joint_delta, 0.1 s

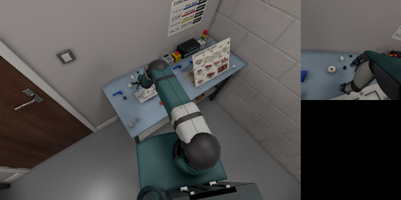R joints -11 85 72 -21 32, 704 160 101, 13 35 -93, 97 -23 4, 44, tips 15 6 124, 15 86 126, 7 44 74. Torso joints 902. Base. Camera 4 162 1056, 48 -8 -87, -15 -99 0

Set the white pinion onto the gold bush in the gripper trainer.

R487564409493588501i500500500m500500500
